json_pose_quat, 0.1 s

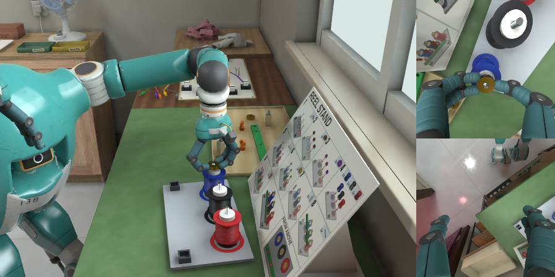R 379 -223 280, 0 0 -100, 0 100 0, 126, tips 0 -75 146, 12 74 147, -12 74 147. L 530 205 84, 0 0 -100, -47 -88 0, 19, tips 0 20 129, 12 -16 130, -12 -16 130. Base. Camera 1009 -551 628, -49 74 -46, 84 54 -2
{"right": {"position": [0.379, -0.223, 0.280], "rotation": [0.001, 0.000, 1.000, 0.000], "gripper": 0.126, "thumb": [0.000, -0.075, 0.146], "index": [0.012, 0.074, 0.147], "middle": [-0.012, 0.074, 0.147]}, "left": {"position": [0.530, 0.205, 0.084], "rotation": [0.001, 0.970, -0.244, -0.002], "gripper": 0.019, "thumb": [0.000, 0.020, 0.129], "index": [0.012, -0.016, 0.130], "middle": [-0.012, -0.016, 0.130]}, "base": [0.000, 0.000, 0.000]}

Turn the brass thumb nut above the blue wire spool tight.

{"left": {"position": [0.529, 0.205, 0.084], "rotation": [0.001, 0.888, -0.459, -0.002], "gripper": 0.004, "thumb": [0.000, 0.003, 0.118], "index": [0.012, 0.000, 0.122], "middle": [-0.012, -0.002, 0.123]}}
